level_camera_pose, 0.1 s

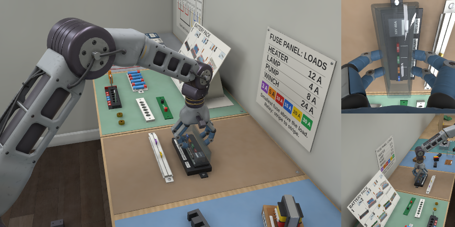R 73 625 841, 1 100 0, -97 1 -25, 51, tips 18 -34 138, 18 33 134, -18 33 133, -18 -34 133. Base. Camera 681, 0 52 85, 100 1 0
R518656460501600500403501475051t500500500i500500500m500500500r500500500 B500500500

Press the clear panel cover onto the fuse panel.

R518657460501600500403501475036t500508498i500489497m500488497r500513495
